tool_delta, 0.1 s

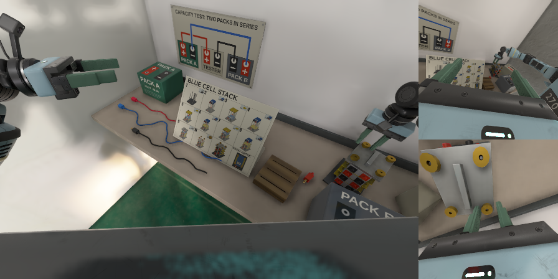R 570 486 404, -1 100 1, -72 -1 69, 35. L -208 181 354, 93 7 35, 36 -23 -90, 110. Base. Camera 636, 0 76 66, 100 0 0

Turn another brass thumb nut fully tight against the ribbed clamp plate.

R501499504 L500500500 B500500500
